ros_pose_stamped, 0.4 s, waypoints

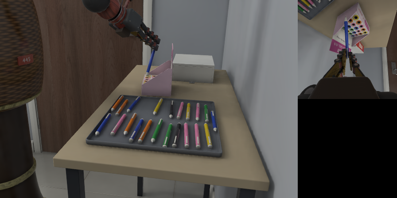R 508 297 191, 34 77 -54, -94 29 -18, 9. Base. Camera 893 -656 347, -36 87 -34, 92 39 2
pose: {position: {x: 0.5079, y: 0.2966, z: 0.1905}, orientation: {x: -0.555, y: 0.680, z: 0.218, w: 0.426}}
gripper: {position: 0.0093}
base: {forward: 0.0000, left: 0.0000, turn_left: 0.000}

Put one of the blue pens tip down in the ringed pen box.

pose: {position: {x: 0.5049, y: 0.3380, z: 0.1952}, orientation: {x: -0.402, y: 0.655, z: 0.290, w: 0.570}}
gripper: {position: 0.0003}
base: {forward: -0.0003, left: 0.0001, turn_left: 0.000}
